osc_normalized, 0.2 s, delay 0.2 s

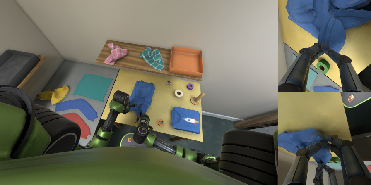R 293 27 50, 34 24 -91, -84 50 -19, 0, tips 0 -1 141, 12 6 145, -12 4 143. L 379 137 82, 48 1 -88, -87 -15 -47, 0, tips 0 3 145, 12 0 145, -12 -7 148. Base. Camera 94 8 876, 45 6 -89, 13 -99 0

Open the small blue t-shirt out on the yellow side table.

[-0.012, -0.014, 0.000, 0.000, 0.000, 0.000, 1.00, 0.000, 0.000, 0.000, 0.000, 0.000, 0.000, 0.000, 0.000, 0.000, -0.045, 0.042, 0.009, 0.018, -0.020, -0.185, 1.00, 0.000, 0.000, 0.000, 0.000, 0.000, 0.000, 0.000, 0.000, 0.000, 0.000, 0.000, 0.000]
